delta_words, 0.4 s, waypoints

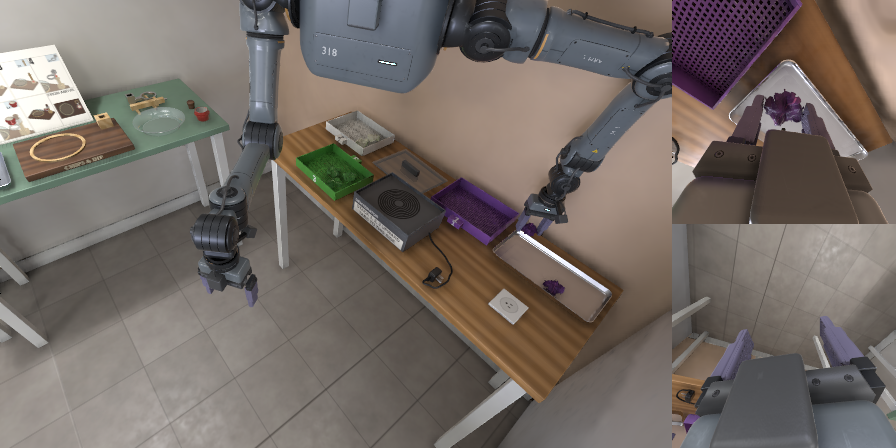R -189 717 441, 0 100 0, -96 0 29, 94. L 690 793 774, 1 100 0, 97 -1 -23, 54. Base. Camera 876, 5 73 69, 100 -7 0

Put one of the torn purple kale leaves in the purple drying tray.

R right 0 L left 47 up 11 away 81 ccw 5 close 1 B500500500
